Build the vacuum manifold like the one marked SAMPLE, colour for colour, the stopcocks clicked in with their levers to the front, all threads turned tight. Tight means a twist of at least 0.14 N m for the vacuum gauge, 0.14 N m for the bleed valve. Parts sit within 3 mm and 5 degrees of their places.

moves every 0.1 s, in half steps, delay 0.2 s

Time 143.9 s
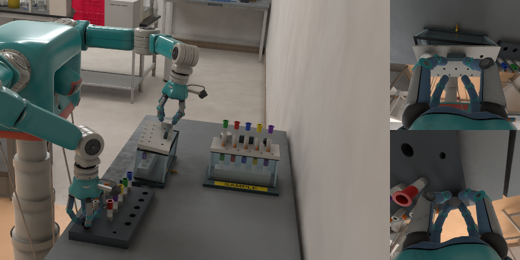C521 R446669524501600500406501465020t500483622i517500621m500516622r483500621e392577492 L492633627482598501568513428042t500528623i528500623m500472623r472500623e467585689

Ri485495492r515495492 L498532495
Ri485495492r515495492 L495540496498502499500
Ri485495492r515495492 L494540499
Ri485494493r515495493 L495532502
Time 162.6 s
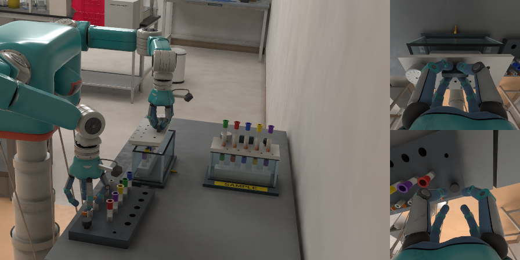C521 R446656524500600500406500466038t500474623i525500623m500525623r474500623e388571493 L486640627500600500561500421013t500513622i514500622m500486622r487500622e469587697

Lt501476484i461498460m502539464r538497463
Lt501476484i461498460m502539464r538497463
L500494500t501476484i461498460m502539464r538497463
L508494497501502503500t501476484i461498460m502539464r538497463
L518496495503502503500t501476484i461498460m502539464r538497463
L518506495504502506500t501476484i461498459m502539463r538497463
L511516496504502506500t501476484i461498459m502539463r538497463
L503518499502502505500t501476484i461498459m502539463r538497463
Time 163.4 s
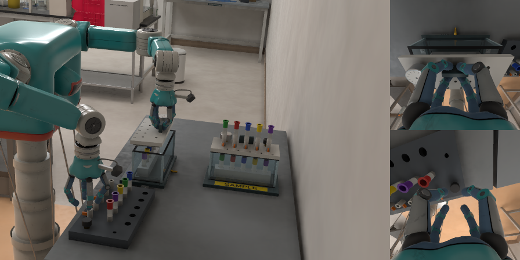C521 R446656524500600500406500466038t500474623i525500623m500525623r474500623e388571493 L488640627499600501560501420013t500513622i514500622m500486622r487500622e468587696

L500514500i461498460m502539464r538497464
L499510502i461498460m502539464r538497464
L497508501i461498460m502539464r538497464
Lt501476484i461498459m502539463r537497463
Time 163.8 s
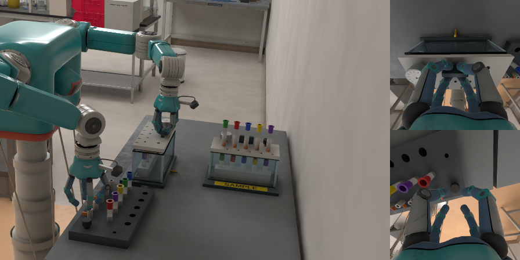C521 R446656524500600500406500466038t500474623i525500623m500525623r474500623e388571493 L489645626495600502559505419013t500513622i514500622m500486622r487500622e468590693

Li461498459m502539463r537497463
Li461498460m502539464r537497464
Li461498460m502539464r537497464
Li461498460m502539464r537497464
Lt501477485i461498460m502539464r537497464
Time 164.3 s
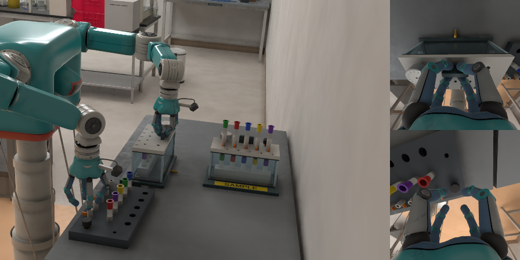C521 R446656524500600500406500466038t500474623i525500623m500525623r474500623e388571493 L489646626495600502559504420013t500513622i514500622m500486622r487500622e468590693

L500498500t501482489i467498472m502532475r531498475
Lt500493497i487499493m501513494r512499494
Lt500501500i501500500m500499500r499500500
Lt500502500i502500500m500498500r498500500
Lt500503500i504500500m500497500r497500500
Lt500504500i504500500m500497500r497500500
Lt500509500i509500500m500491500r491500500
Lt500509500m500491499r490500500
Lt500505500i505500500r493500500
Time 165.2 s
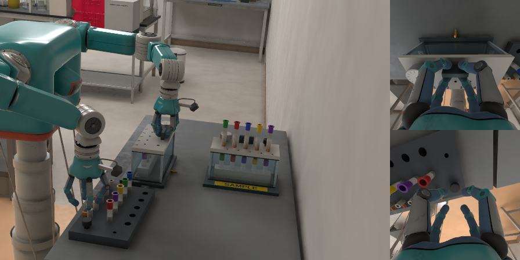C521 R446656524500600500406500466038t500474623i525500623m500525623r474500623e388571493 L489646626495600502559505420023t500518623i518500623m500482623r482500623e468591693

Li502500501m500497500r497500500
hold
Lr501500500
Lm500501500
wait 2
R497516501500498500500
R497534501
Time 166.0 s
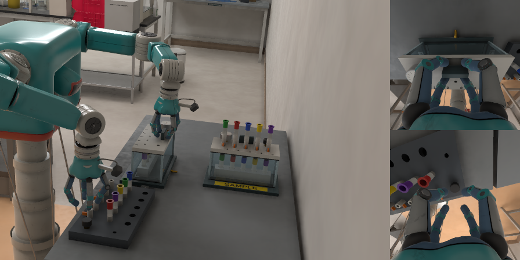C521 R446656524500600500406500466038t500474623i525500623m500525623r474500623e388571493 L489646626495600502559505420037t500525623i525500623m500475623r475500623e468591693

R499548502
R500550500
R498542499 L497498501
R498526499
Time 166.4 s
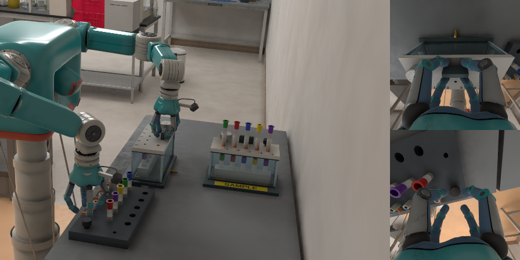C521 R446662524500600500406500465038t500474623i525500623m500525623r474500623e390574492 L489646626495600502559505420036t500525623i525500623m500475623r475500623e468591693

R499510502
R497502501
hold
hold
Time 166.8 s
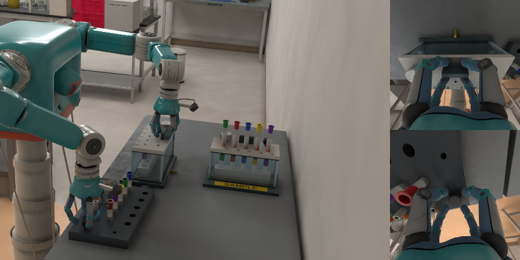C521 R446669524500600500406500465038t500474623i525500623m500525623r474500623e393578492 L489646626495600502559505419036t500525623i525500623m500475623r475500623e468591693

Rt500504500i496500500m500497500r504500500 L498478499
R500494500i495500500m500496500r505500500 L499456502
R500474500t500504500r505500500 L498436510
R499452502500498500500t500504500i495500500m500496500r505500500 L494428524
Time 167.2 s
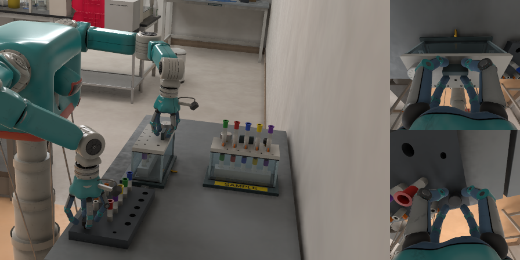C521 R446669524500600500406500465035t500476623i524500623m500524623r475500623e393578492 L489644626495600502559505420036t500525623i525500623m500475623r475500623e468590693

R502432510498484499500t500504500i495500500m500496500r505500500 L487428549
R507424519500464500500t500504500i495500500m500496500r506500500 L482436573499500497500
R515426531500444500500t500504500i495500500m500496500r506500500 L479450589
R520436544500428500500t500504500i495500500m500496500r506500500 L475462599
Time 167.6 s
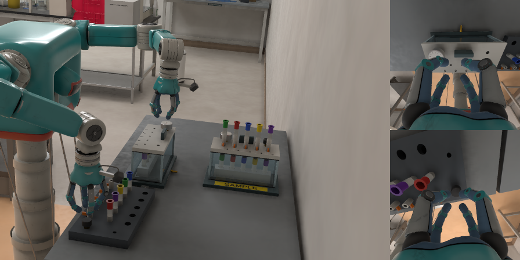C521 R446659525500600500410500457026t500481623i519500623m500520623r481500623e390574492 L488630634495600502559504419036t500525623i525500623m500475623r475500623e469582699

R524452555500422500500t500504500i495500500m500496500r506500500e538500504 L475466599
R529464563500420500500t500504500i495500499m500495500r506500499e555510505 L477466599
R531472569500420500500t500504500i494500499m500495500r506500499 L477464599500500500500
R532482571502420501500t500504500i495500500m500495500r506500500 L475466599
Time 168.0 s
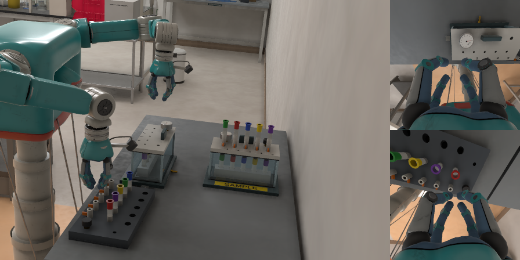C521 R451647535500600500443500418017t500485623i513500623m500516623r488500624e393572493 L483621654497600501559503419036t500525623i525500623m500475623r475500623e467578720

R533486572500420500500t500504500i496500500m500495500r505500500 L476466597
R532488571500422500500t500504500i496500500m500495500r505500500 L476466597500502500500
R532488571500422500500t500505500i495500500m500495500r504500499 L477466599
R531488573500420500500t500505500i495500500m500494500r504500499e578518535 L475464599500500500500
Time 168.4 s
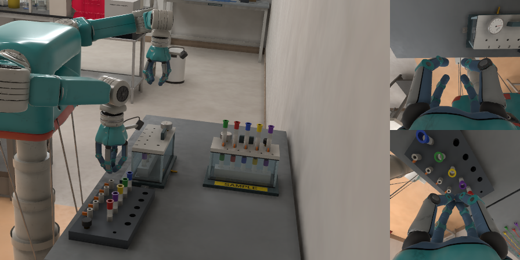C521 R458643551500600500500500400007t500490623i508500623m500510623r493500624e409577496 L478615675497600501559503419036t500525623i525500623m500475623r475500623e460575741

R531490573500420500500t500506499m500493499e578516542 L475464599
R532490571500420500500t500504498i495500497m500494497r506500497e572514544 L476466597498500499500
R532490571500420500500t500506496i491500495m500491495r509500495e570514549 L478466598
R533488572502420501500m500491495e565508551 L477466599501500498500
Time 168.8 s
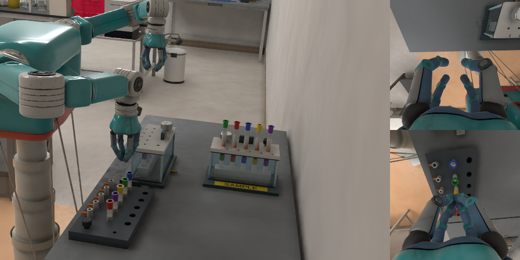C521 R465641566500600500555500417003t500492625i507500625m500509625r494500625e425581503 L473608697498600501559502419036t500525623i525500623m500475623r475500623e448572759

R533490572502420501500t500506497r509500496 L475466599e412480555
R532488571501422498500 L476464597500500500500
R532488571501420498500 L476462597498500499500
R532490571500420500500 L476468597
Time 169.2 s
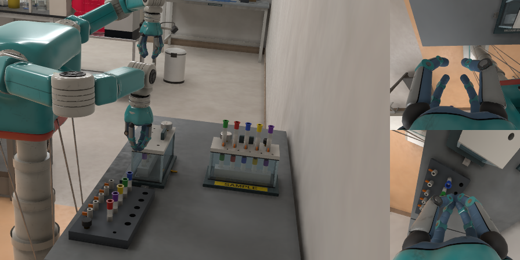C521 R472639582499600500592501462003t500492624i506500624m500508624r494500624e440583514 L468601718499600500559501419036t500525623i525500623m500475623r475500623e430568772

R531490573500420500500 L478472593
R532490571501420498500i492500496m500492496r508500496 L481476581501500498500
R532494571501420498500 L486488560
R531500567500426500500 L490498537
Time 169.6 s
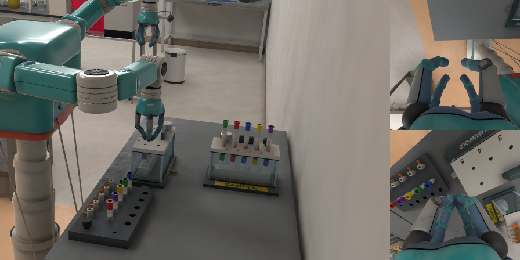C521 R479638597499600500598500520003t500492624i506500624m500508624r494500625e451585528 L463595738500600499559500419036t500525623i525500623m500475623r475500623e411565779

R523510550500450500500 L496502518
R513516530500478500500t500505497
R503510512r507500496
hold
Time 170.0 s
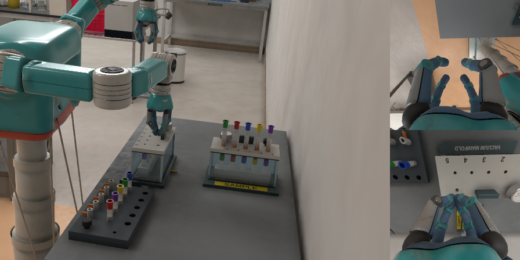C521 R485639610499600500580501560003t500492624i506500624m500508624r494500625e457586541 L462594745500600500559500419036t500525623i525500623m500475623r475500623e403564781

R498498499501500498500m500493496
hold
hold
hold
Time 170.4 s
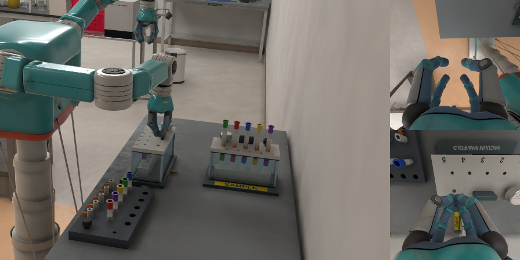C521 R485640611500600500579500561003t500492624i506500624m500508624r494500624e458587543 L462594745500600500559500419036t500525623i525500623m500475623r475500623e403564781

Ri493500496
hold
R497496497t500504497m500493496r506500496
R490492482500506500500t500499499i500500498m500499498r500500498
R482488463500512500500t500488500i512500500m500511499r487500500
R469496438500520500500t500482500i520500500m500518500r480500500
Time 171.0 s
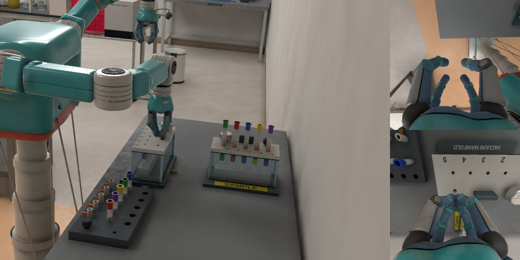C521 R485640610500600500580500561003t500492623i506500624m500508624r494500624e458587542 L462594745500600500559500419036t500525623i525500623m500475623r475500623e403564781

R460506418500528500500m500517500r481500500
R456512408500534500500
R455514405500536500500i506500500
R455514405499536502500m500502500
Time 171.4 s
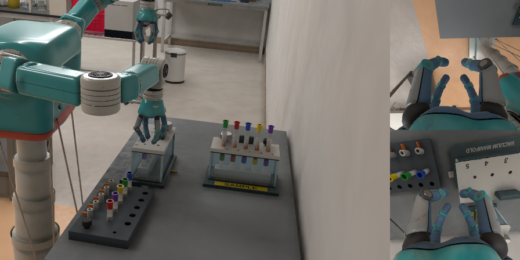C521 R478640596500600500589500546035t500475623i522500624m500523624r477500623e452587530 L462594745500600500559500419036t500525623i525500623m500475623r475500623e403564781

R455514405499536502500r499500500
R455514405500534500500t500501500m500499500r501500500
R455516405500534500500r501500500
R453516404500534500500i499500500
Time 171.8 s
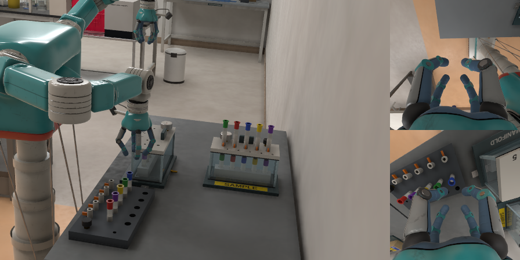C521 R469644575500600500598500521040t500473623i526500624m500527623r474500623e438586512 L462594745500600500559500419036t500525623i525500623m500475623r475500623e403564781

R454514407500534500500e405474448
R456514408500536500500e403470456
R455514405499536502500e407464469
R455514405499534502500e404464474
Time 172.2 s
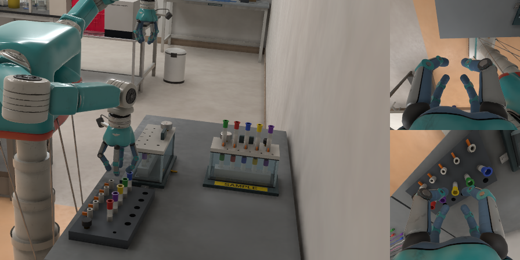C521 R460648555500600501600500495038t500474623i526500624m500526623r474500623e418583499 L462594745500600500559500419036t500525623i525500623m500475623r475500623e403564781

R457514406500534500500
R459516411498532499500
R463518422498528499500
R474518446500520500500
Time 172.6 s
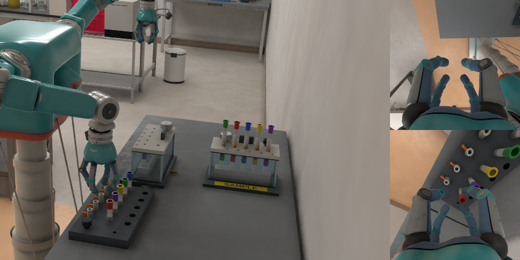C521 R451651534500600500595500470038t500474623i525500623m500526623r474500623e398575493 L462594745500600500559500419036t500525623i525500623m500475623r475500623e403563781

R485516469
R494510489500502500500
R497502497
hold
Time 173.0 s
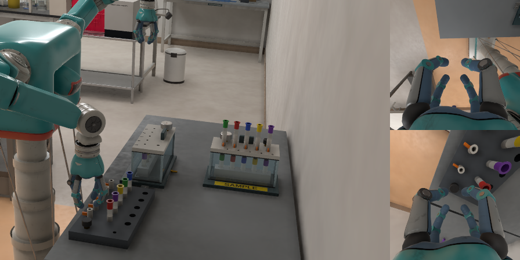C521 R446656524500600500591500459038t500474623i525500623m500526623r474500623e388571493 L462594745500600500559500419036t500525623i525500623m500475623r475500623e403563781

hold
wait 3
R502498501
hold
hold
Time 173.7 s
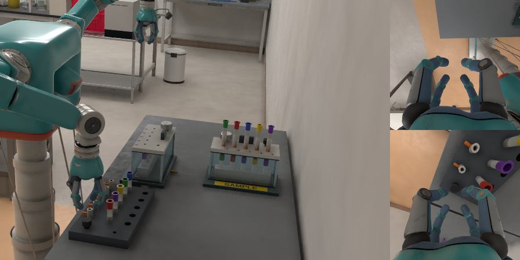C521 R446656524500600500591500459038t500474623i525500623m500526623r474500623e388571493 L462594745500600500559500419036t500525623i525500623m500475623r475500623e403563781

R500498500
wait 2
R498516499
R496534498499502502500
R496548500
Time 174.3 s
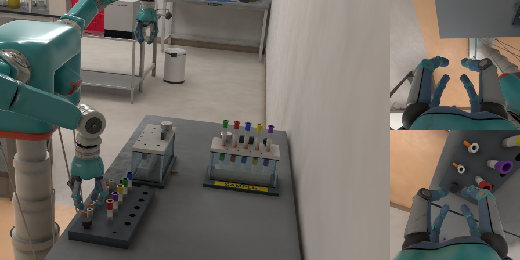C521 R446656524500600500591500459038t500474623i525500623m500526623r474500623e388571493 L462594745500600500559500419036t500525623i525500623m500475623r475500623e403563781

R497550501
R498540499
R498526499
R500512500
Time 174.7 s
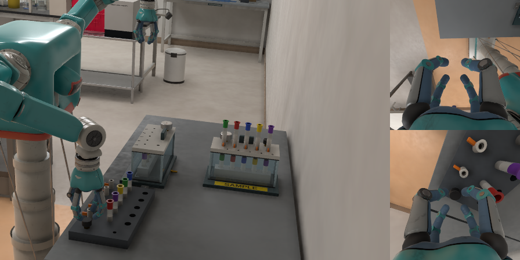C521 R446665524499600500591501458038t500474623i525500623m500526623r474500623e392576492 L462594745500600500559500419036t500525623i525500623m500475623r475500623e403563781

hold
hold
hold
Rt500505500i494500500m500494500r505500500
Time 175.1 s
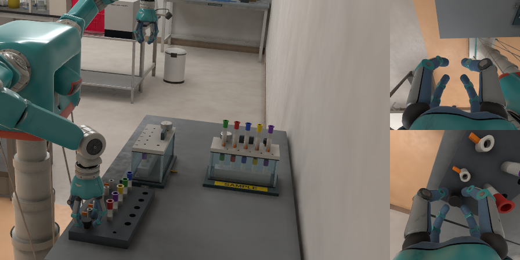C521 R446669524499600500591500458038t500474623i525500623m500526623r474500623e393578492 L462594745500600500559500419036t500525623i525500623m500475623r475500623e403563781

hold
Rt500506500i494500500m500494500r505500500
Rt500506500i494500500m500494500r506500500
Rt500505500i494500500m500494500r506500500
Rt500506500i494500500m500494500r506500500
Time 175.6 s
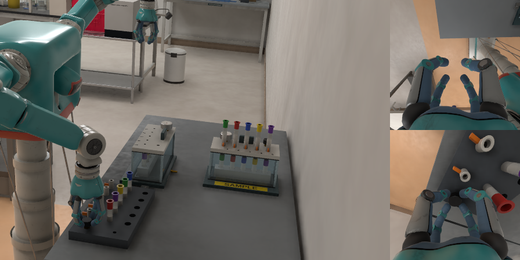C521 R446669524499600500591500458027t500480623i520500624m500520624r479500623e393578492 L462594745500600500559500419036t500525623i525500623m500475623r475500623e403563781

Rt500502499i497500499m500497499r502500499
Rt500508496i488500494m500488494r511500495
Rt500513492i480500488m500480488r519500489
Rt500517490i476500485m500476485r523500486
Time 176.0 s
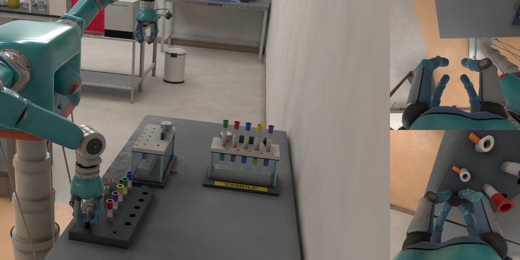C521 R446669524500600500591500458022t500483624i517500624m500518624r482500624e393578492 L462594745500600500559500419036t500525623i525500623m500475623r475500623e403563781

R498486499t500516491i477500486m500477486
R499466502
R502440505500496500500
R507416514500488500500
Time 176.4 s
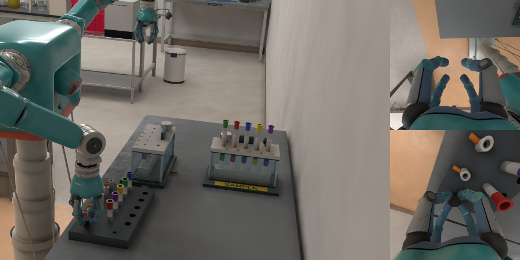C521 R446667524499600500591501458019t500484623i516500623m500517623r483500623e393577492 L462594745500600500559500419036t500525623i525500623m500475623r475500623e403563781

R516410533500480500500
R526420558500472500500
R535440577500466500500
R541458589500466500500e578524507
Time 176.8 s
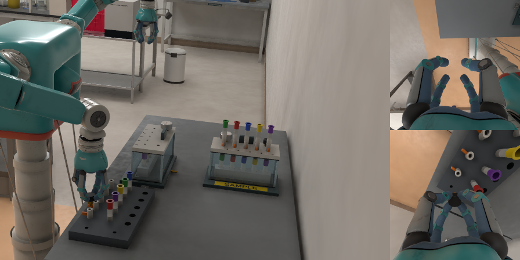C521 R448651529500600500595500468019t500484623i516500623m500517623r483500623e390572493 L462594745500600500559500419036t500525623i525500623m500475623r475500623e403563781

R544474597502466501500e597528518
R545482599500464500500
R545486599500464500500
R545486599501466498500
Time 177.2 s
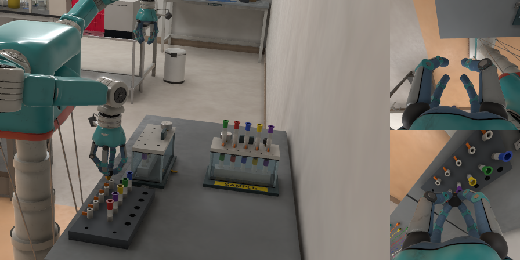C521 R457643549499600500600501493019t500484623i516500623m500517623r483500623e406577495 L462594745500600500559500419036t500525623i525500623m500475623r475500623e403563781

R544486601501466498500
R543486600501466498500
R543486599500466500500
R545486599500466500500e583506579
